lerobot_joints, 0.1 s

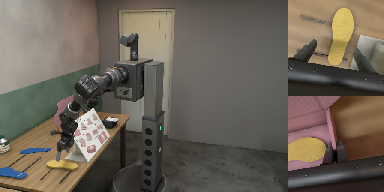R joints 56 9 -83 80 -55 -56 127, 573 -14 45, 50 8 -86, 16 -99 0, 8. L joints 59 104 -110 114 -23 -16 99, 245 613 98, 29 5 -95, 17 -99 0, 94. Torso joints 743. Base. Camera -652 1495 816, 37 -89 -28, -92 -39 1
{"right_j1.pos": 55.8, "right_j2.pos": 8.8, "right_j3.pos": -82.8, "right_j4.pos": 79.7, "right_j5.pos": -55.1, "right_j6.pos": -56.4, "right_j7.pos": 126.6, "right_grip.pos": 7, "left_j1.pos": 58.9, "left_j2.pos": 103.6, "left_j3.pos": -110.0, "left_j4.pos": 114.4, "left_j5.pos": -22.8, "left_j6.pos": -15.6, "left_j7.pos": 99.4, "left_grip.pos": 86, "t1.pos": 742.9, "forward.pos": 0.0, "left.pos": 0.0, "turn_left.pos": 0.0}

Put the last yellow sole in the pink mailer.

{"right_j1.pos": 55.8, "right_j2.pos": 8.6, "right_j3.pos": -82.7, "right_j4.pos": 79.1, "right_j5.pos": -55.5, "right_j6.pos": -56.1, "right_j7.pos": 126.5, "right_grip.pos": 0, "left_j1.pos": 58.4, "left_j2.pos": 104.1, "left_j3.pos": -110.7, "left_j4.pos": 114.5, "left_j5.pos": -21.6, "left_j6.pos": -15.3, "left_j7.pos": 98.8, "left_grip.pos": 86, "t1.pos": 742.8, "forward.pos": 0.0, "left.pos": 0.0, "turn_left.pos": 0.0}
